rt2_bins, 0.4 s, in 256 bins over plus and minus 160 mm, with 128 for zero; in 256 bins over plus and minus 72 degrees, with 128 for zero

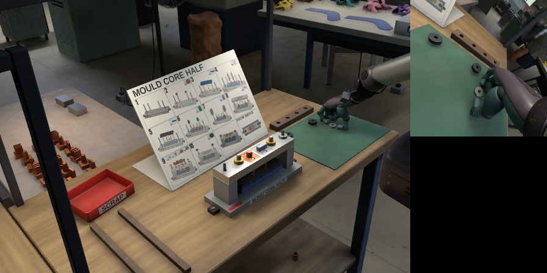R 663 -290 -4, 0 0 -100, 99 16 0, 21, tips 17 22 106, 17 72 107, 6 43 74, -10 40 66, -21 39 60. Base. Camera -212 664 702, 76 -41 -50, -50 -87 -6

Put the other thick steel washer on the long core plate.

0 128 127 128 128 128 128 217 128 132 128 128 124 128 128 128 128 128 128 128 128 128 128 128 128 128
